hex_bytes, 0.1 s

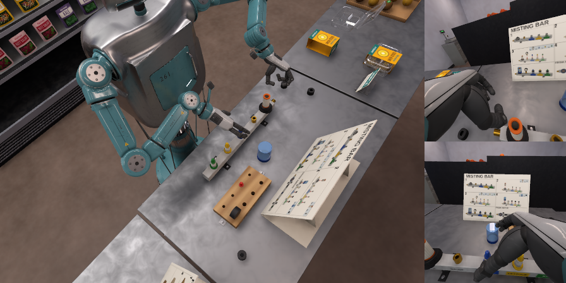R 19 896 629, 52 77 36, 56 1 -83, 96, tips 15 -12 123, 21 106 124, 4 106 125. L 194 877 789, -6 90 -44, -99 1 15, 15, tips 17 -26 106, 17 -68 108, 7 -44 74. Base. Camera 1049, -8 85 52, 100 9 0

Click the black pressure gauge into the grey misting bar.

800800800800800800000800800800800800800800800800800800800800800800D6C800800800800800800800800800800800800
